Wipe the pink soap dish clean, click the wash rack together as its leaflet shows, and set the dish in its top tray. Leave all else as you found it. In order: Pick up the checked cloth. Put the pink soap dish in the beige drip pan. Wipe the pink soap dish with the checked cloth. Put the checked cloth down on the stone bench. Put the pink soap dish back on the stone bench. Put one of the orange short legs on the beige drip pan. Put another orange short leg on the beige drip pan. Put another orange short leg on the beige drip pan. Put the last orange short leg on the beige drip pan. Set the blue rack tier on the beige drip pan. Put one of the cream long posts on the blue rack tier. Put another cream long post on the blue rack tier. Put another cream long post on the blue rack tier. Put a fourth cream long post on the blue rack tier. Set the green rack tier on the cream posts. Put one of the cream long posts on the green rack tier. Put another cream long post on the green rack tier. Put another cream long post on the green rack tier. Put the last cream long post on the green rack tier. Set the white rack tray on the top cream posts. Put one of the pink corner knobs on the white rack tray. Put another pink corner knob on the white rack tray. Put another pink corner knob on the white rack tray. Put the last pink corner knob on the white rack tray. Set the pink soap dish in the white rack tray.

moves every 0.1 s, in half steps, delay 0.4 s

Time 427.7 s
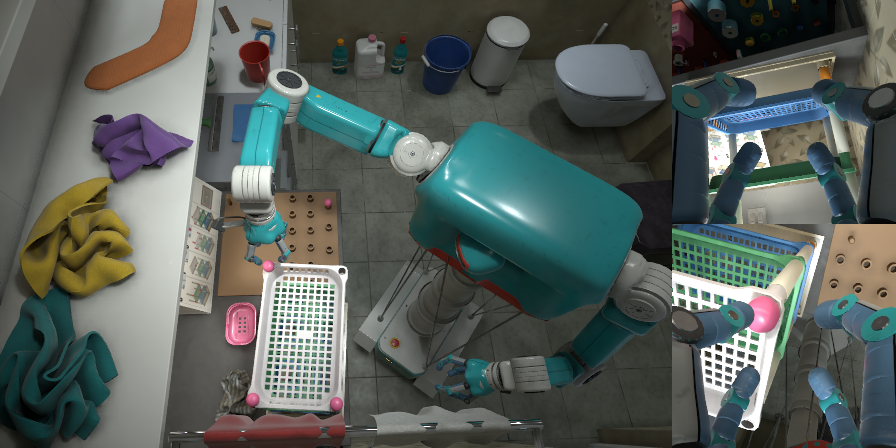C565 R468723339503598480557515581053t500467623i534500623m500534623r467500623e476691417 L574781274436577501540534415050t500532623i532500623m500468623r468500623e661786286

R510530554500464500500
R507544550500464500500
R508558544502464500500
R506570539502464500500
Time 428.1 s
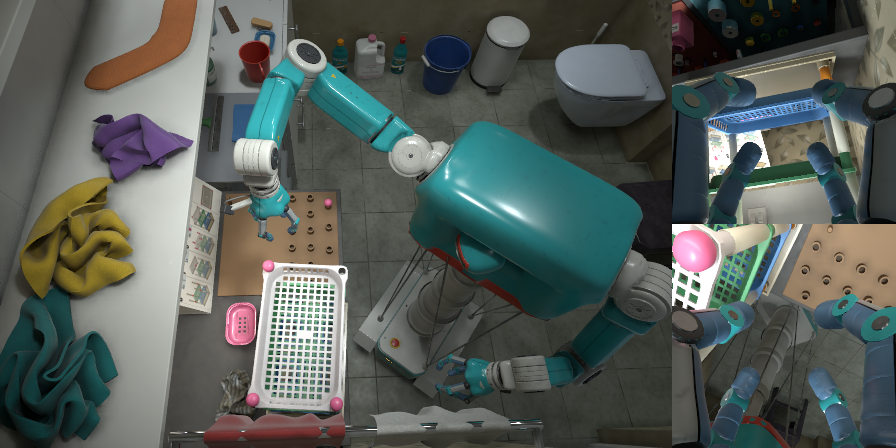C565 R472723353509598481533515593054t500467623i534500623m500534623r467500623e485683430 L574781274436577501540534415050t500532623i532500623m500468623r468500623e661786286

R505574535500464500500
R505576535500464500500
R505576535500464500500
R507578537500464500500e496510501
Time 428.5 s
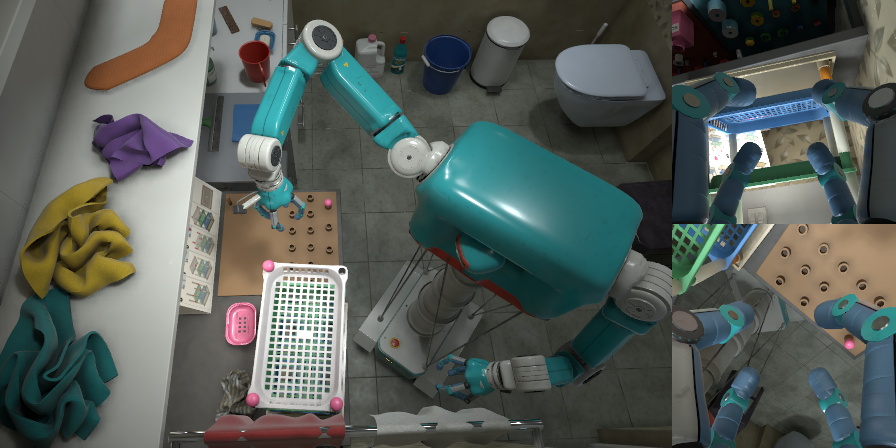C565 R474734363514598485507514599054t500467623i534500623m500534623r467500623e494677438 L574781275436577501540534415050t500532623i532500623m500468623r468500623e661786286

R507576535500464500500
R505576533500464500500
R507578537500464500500
R510580542500464502500
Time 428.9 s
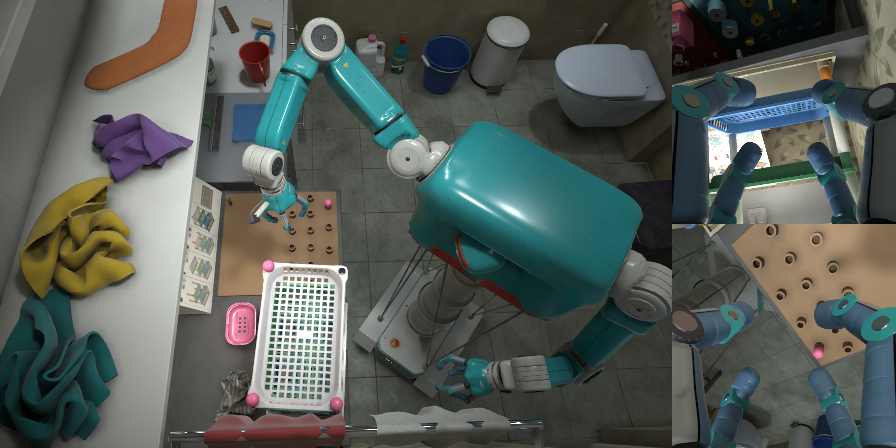C565 R475752372518598489480514597054t500467623i534500623m500534623r467500623e495676439 L574781274436577501540534415050t500532623i532500623m500468623r468500623e661786286

R515580549500466502500
R524580556500470500500
R531576563500476500500
R537570568500482500500
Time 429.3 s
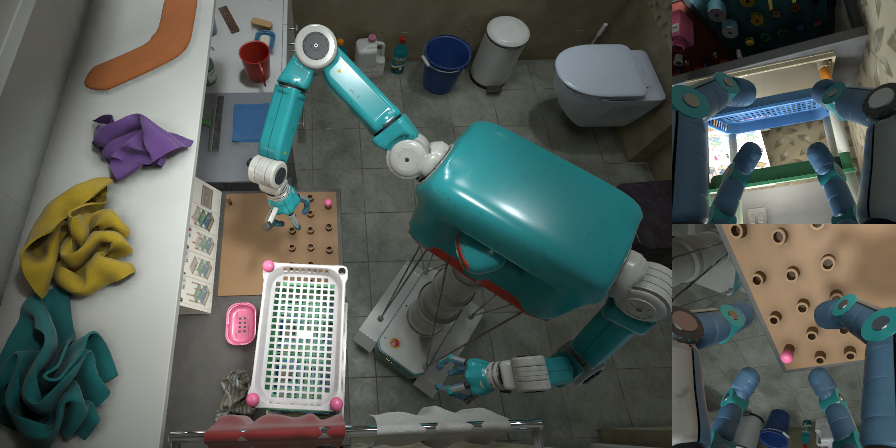C565 R477769380520598494455515588054t500467623i534500623m500534623r467500623e493679438 L574781274436577501540534415050t500532623i532500623m500468623r468500623e661786286

R538564570500486500500
R542564573500488500500
R544562573500488500500
R545560569500490502500
